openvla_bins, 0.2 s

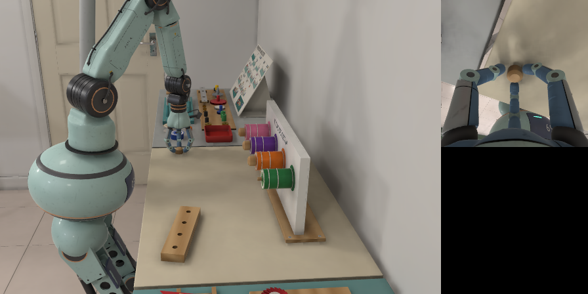R -158 2 1839, -2 92 38, 9 38 -92, 35, tips 0 -27 146, 22 12 147, -21 12 146. Base. Camera 729, 1 -92 -38

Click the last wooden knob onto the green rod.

128 128 128 128 128 128 48 128 131 127 124 126 128 130 127 128 128 128 128
